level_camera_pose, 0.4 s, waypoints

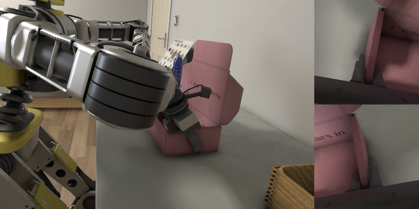R 128 292 586, 51 85 15, 30 -1 -95, 10. L 54 293 815, 50 85 16, 30 0 -95, 9. Base. Camera 1098, 2 30 95, 100 -8 0
R532573397551585515530499405010 L513573454550585516530500405009 B500500500

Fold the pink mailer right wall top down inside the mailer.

R532576397552584516531499405008 L514575454552584517531500405000
